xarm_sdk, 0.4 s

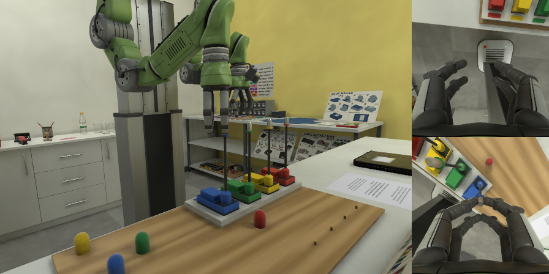R 405 -157 984, 1 -1 -100, 61 -79 1, 6, tips 18 -10 146, 18 12 146, -18 5 145, -18 -5 145. L 221 180 993, 0 0 -100, -4 -100 0, 49, tips 18 33 147, 18 -32 147, -18 -32 147, -18 32 147. Base. Camera 775 -579 1057, -69 71 -17, 72 69 -3
right.set_servo_cartesian([405.4, -157.4, 983.9, 179.6, -0.1, 37.4])
right.set_gripper_position(38)
right.move_thumb(18.4, -9.9, 145.5)
right.move_index(18.4, 11.8, 145.8)
right.move_middle(-18.4, 5.2, 145.3)
right.move_ring(-18.4, -4.7, 145.2)
left.set_servo_cartesian([220.8, 179.8, 993.4, -179.8, -0.1, -2.1])
left.set_gripper_position(332)
left.move_thumb(18.4, 32.8, 146.5)
left.move_index(18.4, -32.5, 146.6)
left.move_middle(-18.4, -32.5, 146.6)
left.move_ring(-18.4, 32.5, 146.6)
base.move(0.0, 0.0, 0.0)

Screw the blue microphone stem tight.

right.set_servo_cartesian([408.2, -159.6, 984.1, 179.6, 0.0, 47.8])
right.set_gripper_position(66)
right.move_thumb(18.3, -13.1, 145.9)
right.move_index(18.4, 13.8, 146.1)
right.move_middle(-18.4, 7.2, 146.0)
right.move_ring(-18.4, -6.7, 146.0)
left.set_servo_cartesian([220.9, 179.8, 993.4, -179.8, -0.1, -2.1])
left.set_gripper_position(334)
left.move_thumb(18.4, 33.2, 147.0)
left.move_index(18.4, -32.4, 146.9)
left.move_middle(-18.4, -32.4, 146.9)
left.move_ring(-18.4, 32.4, 146.9)
